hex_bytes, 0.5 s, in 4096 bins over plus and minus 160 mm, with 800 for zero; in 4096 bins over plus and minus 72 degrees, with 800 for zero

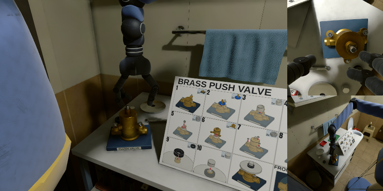R -39 316 641, -1 100 -1, -99 -1 11, 72, tips 0 -50 176, 15 57 178, -15 32 161. Camera 1276, -2 42 91, 100 4 0

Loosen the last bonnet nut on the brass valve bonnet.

72D71A6E77FC8026A6AF38008B1757800800800800796805
